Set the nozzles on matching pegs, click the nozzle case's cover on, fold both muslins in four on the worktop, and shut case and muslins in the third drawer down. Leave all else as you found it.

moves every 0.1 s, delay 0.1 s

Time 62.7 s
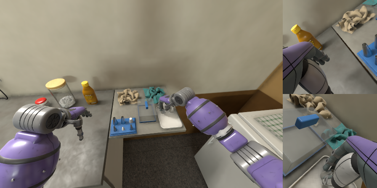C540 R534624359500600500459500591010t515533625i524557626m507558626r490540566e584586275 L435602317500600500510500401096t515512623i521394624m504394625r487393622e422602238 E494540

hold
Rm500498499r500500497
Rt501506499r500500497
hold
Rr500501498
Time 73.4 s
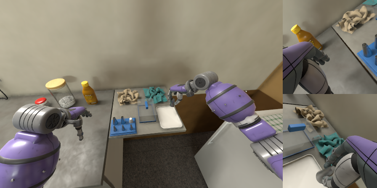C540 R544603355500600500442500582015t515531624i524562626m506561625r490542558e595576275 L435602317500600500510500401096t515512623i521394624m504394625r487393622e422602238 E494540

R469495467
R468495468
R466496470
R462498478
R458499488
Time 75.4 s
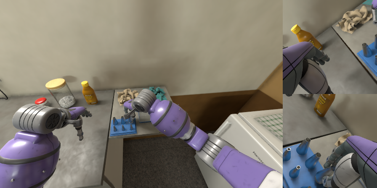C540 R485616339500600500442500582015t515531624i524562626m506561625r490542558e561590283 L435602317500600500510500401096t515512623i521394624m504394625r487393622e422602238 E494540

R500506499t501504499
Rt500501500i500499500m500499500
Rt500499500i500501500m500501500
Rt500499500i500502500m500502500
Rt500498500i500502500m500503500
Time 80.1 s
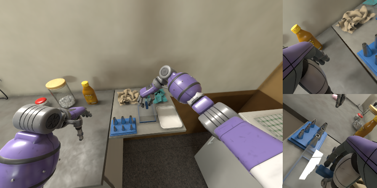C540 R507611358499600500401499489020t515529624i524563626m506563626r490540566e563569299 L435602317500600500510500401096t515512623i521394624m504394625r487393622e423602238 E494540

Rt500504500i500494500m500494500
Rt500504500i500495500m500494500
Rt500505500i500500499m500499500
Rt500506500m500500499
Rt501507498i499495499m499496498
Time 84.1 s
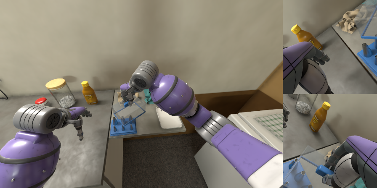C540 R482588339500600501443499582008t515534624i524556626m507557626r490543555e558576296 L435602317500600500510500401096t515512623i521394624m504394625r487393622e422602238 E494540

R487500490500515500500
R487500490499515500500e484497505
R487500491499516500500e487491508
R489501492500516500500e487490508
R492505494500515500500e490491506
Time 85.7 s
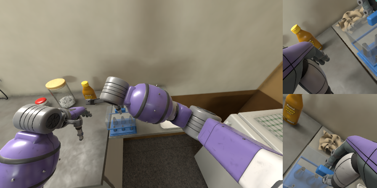C540 R474595333500600501490499600008t515534624i524556626m507557626r490543555e548571299 L435602317500600500510500401096t515512623i521394624m504394625r487393622e422602238 E494540

R501520500500501500500
R500520500
R500516500
R500511499
R500505500
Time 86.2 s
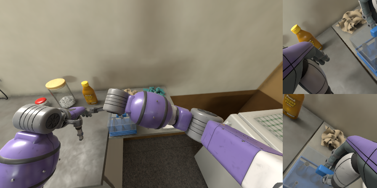C540 R474604334500600501491499600008t515534624i524556626m507557626r490543555e550573298 L435602317500600500510500401096t515512623i521394624m504394625r487393622e422602238 E494540

hold
hold
hold
R500502500t507541477i494477488m498480489
R500504500t508544474i494475487m498478487
R500504500
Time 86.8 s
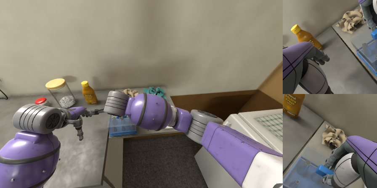C540 R474606334500600501491499600008t515534624i525556626m507557626r490543555e550574297 L435602317500600500510500401096t515512623i521394624m504394625r487393622e422602238 E494540

R500504500
R500504500t508544474
R500503500
R500503500
R500503500
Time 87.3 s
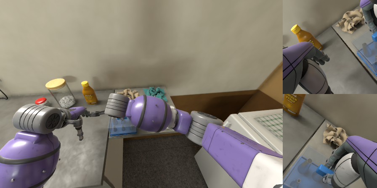C540 R474608334500600501491499600007t515534624i523556626m506557625r490543555e550575297 L435602317500600500510500401096t515512623i521394624m504394625r487393622e422602238 E494540

R501503500
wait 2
R500504500
R500506500
R500507500
R501508500
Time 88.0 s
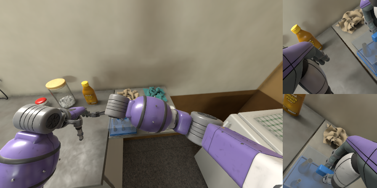C540 R474609334500600502491498600007t515534624i523556625m506557625r490543555e550575297 L435602317500600500510500401096t515512623i521394624m504394625r487393622e422602238 E494540

R501510500
R501511500
R501512500t507544474i495476488m498477486
R501513500
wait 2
R501509500
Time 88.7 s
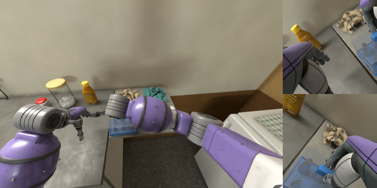C540 R474609334499600502492498600007t515534624i524556625m507557625r490543555e550576297 L435602317500600500510500401096t515512623i521394624m504394625r487393622e422602238 E494540

R501505500
R500502500
R500499500
R500496500
R500493500
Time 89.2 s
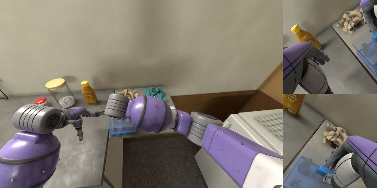C540 R474608333500600501492499600007t515534624i525556626m507557625r490543555e550576296 L435602317500600500510500401096t515512623i521394624m504394625r487393622e422602238 E494540

R500493500
R500495500
hold
hold
hold
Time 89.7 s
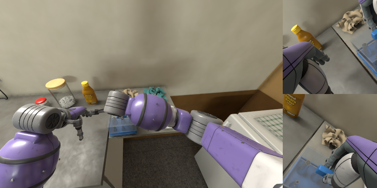C540 R474606334500600501491499600007t515534624i525556626m507557625r490543555e550575297 L435602317500600500510500401096t515512623i521394624m504394625r487393622e422602238 E494540

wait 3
R500501499
Re501497502
hold
hold
R500500501501501500500
R500501501502501500500
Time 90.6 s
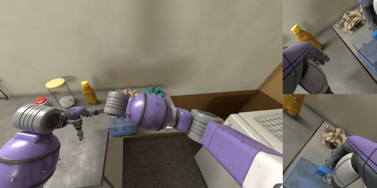C540 R474606333500600501492499600007t515534624i525556626m507557625r490543555e550574298 L435602317500600500510500401096t515512623i521394624m504394625r487393622e422602238 E494540

R500503500
R500504500501500500500
R500505500
R500505500
R500505500
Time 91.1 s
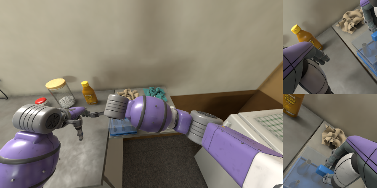C540 R474608334500600504492496600007t515534624i525556626m507557625r490543555e550575297 L435602317500600500510500401096t515512623i521394624m504394625r487393622e422602238 E494540

R500506500
R500507500
R500509500
R500512500
R500514500
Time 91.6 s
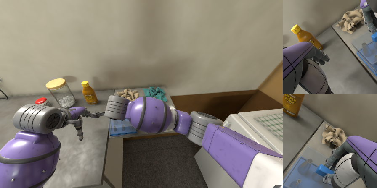C540 R474609334499600504492496600007t514534624i525556626m507557625r490543555e550575297 L435602317500600500510500401096t515512623i521394624m504394625r487393622e422602238 E494540

R501516501
R501517501
R500518501
R500519501
hold
R501520500
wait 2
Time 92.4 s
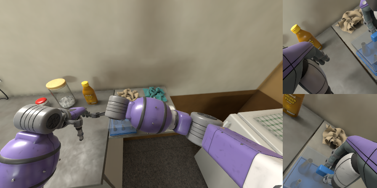C540 R474609335499600504492496600007t514534624i524556625m507557625r490543555e550576297 L435602317500600500510500401096t515512623i521394624m504394625r487393622e422602238 E494540

R500515501
R500511501
R500507500
R500502500
R500499500
R500495500
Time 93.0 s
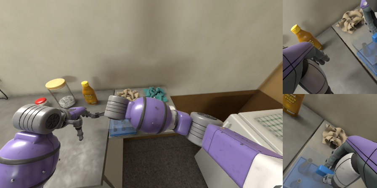C540 R474609333500600503492497600007t514534624i524556625m507557625r490543555e550576296 L435602317500600500510500401096t515512623i521394624m504394625r487393622e422602238 E494540

R500493500
R500492500
hold
hold
hold
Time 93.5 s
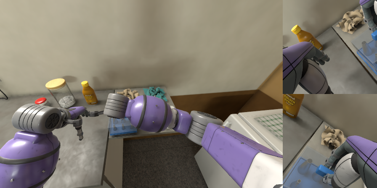C540 R474606334500600504492496600007t514534624i525556626m507557625r490543555e550575297 L435602317500600501510500401096t515512623i521394624m504394625r487393622e422602238 E494540

R500500500
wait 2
R500502500
R500505500
R500506500
R500506500t505535483i495482492m498482490
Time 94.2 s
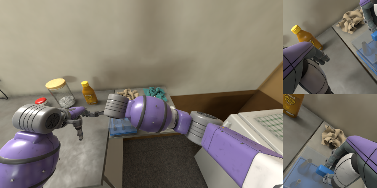C540 R474608334500600504492496600007t514534624i525556626m507557625r490543555e550576296 L435602317500600500510500401096t515512623i521394624m504394625r487393622e422602238 E494540

Rt501513496i498494498m499494497
Rt500499500i501500500m500501500
Rt501499500i503501500
Rt501499500i501502500m500502500
Rt500498500i501502500m500502500
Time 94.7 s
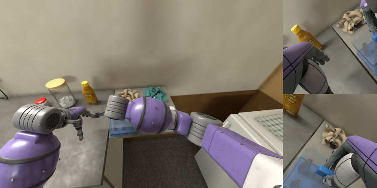C540 R474609334500600504492496600012t514532624i524558626m507559626r490543555e550576296 L435602317500600500510500401096t515512623i521394624m504394625r487393622e422602238 E494540

Rt500495500i500506500m500506500r500499502
Rt501489500i500511500m500510500r500499505
Rt501486500i499511499m500511499r500499506
Rt501487500r500499505
Rt501490501m500503500r500499505
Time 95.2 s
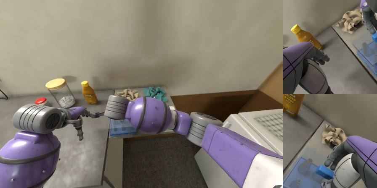C540 R474609334500600504492496600034t515521624i524570625m507571625r490542561e550576296 L435602317500600500510500401096t515512623i521394624m504394625r487393622e422602238 E494540

Ri500501500r500499504
Rr500499503
Rt500497501r500499502
Rt500498501
R500502499
Rt500499500
R500500499t500499500
R500491499e500494504
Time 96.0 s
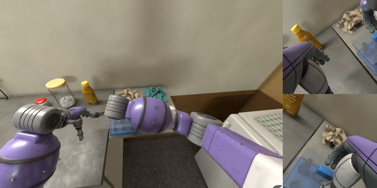C540 R474608334500600503492497600037t515519625i524571625m507571626r490540566e550576296 L435602317500600500510500401096t515512623i521394624m504394625r487393622e422602238 E494540

R501480501i500501500m500501500e500489507
R508474504500498500500t500502500
R517474508499495500500t500501500i500503501m500503500
R529482513499491500500
R538489518499488500500t500499500i500503500m500503500
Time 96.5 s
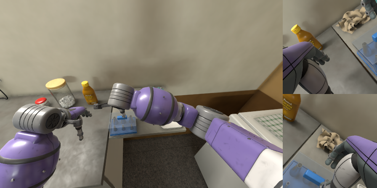C540 R479598336500600503487497599039t515519625i524573626m507573626r490540566e553571299 L435602317501600500510500401096t515512623i521394624m504394625r487393622e423602238 E494540

R542494519499487500500t500498500i500503500m500503500
R542494519499486500500t500499500i500502500m500501500
R542495519499486500500t500497500i500503500m500503500e544485491
R540495519499487500500t500498500i500501500m500501500
R533495515499490500500t500497500i500503500m500503500
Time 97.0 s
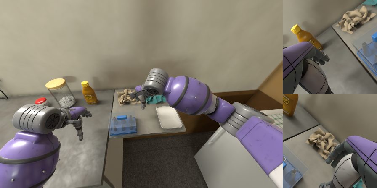C540 R503594347500600501461499592046t515517625i524577626m507577626r490540566e581564295 L435602317501600500510500401096t515512623i521394624m504394625r487393622e422602238 E494540

R523496510499493500500
R511498505t500498500
hold
hold
R500501500
hold
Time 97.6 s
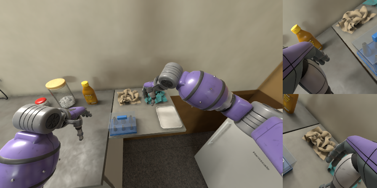C540 R510593350500600500455500589050t515514625i524579626m507579626r490540566e586562293 L435602317500600500510500401096t515512623i521394624m504394625r487393622e422602238 E494540

Rt500497500i499504500m499496498
Rt500489501i497513501m498479487
Rt500480500i494521500m499467468
Rt500478498i493521497m500472458
Rt500484498i494513497m501485467
hold
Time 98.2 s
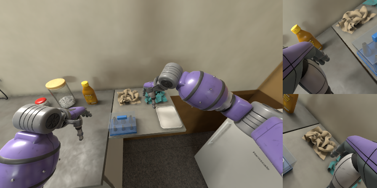C540 R510593350500600500455500589065t515493624i517602625m506545588r490540566e586562293 L435602317500600500510500401096t515512623i521394624m504394625r487393622e422602238 E494540

Rm501498493
Rm500500495
Rm500501496
hold
hold
R498502504500499500500t500502501i500497501
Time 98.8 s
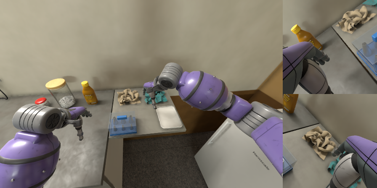C540 R510593350500600500455500589072t515488623i515606624m506544574r490540566e586562293 L435602317500600500510500401096t515512623i521394624m504394625r487393622e422602238 E494540

R497505509500498500500t500506502i500492502
R495508513500497500500t500507502i500491502
R493510516500497500500t500516503i500484503m500500497r500500498
R493511518500497500500t500503500i500496500m501500500r499500500
R493510518500497500500t500503499i500496499m500500501r500500501
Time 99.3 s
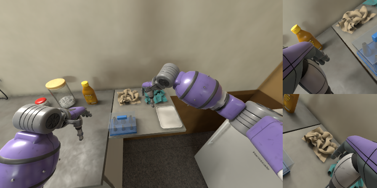C540 R508596355500600500452500588058t515497625i515595626m506544574r490540566e582563295 L435602317500600500510500401096t515512623i521394624m504394625r487393622e422602238 E494540

R493510518501497500500t500504498r500500501
R493511517501497500500t500508499i500497499
R494511517500497500500t500510500i500495500
R493511518500497500500t500505500i500492500
R493510518501497500500t500508500i500488500
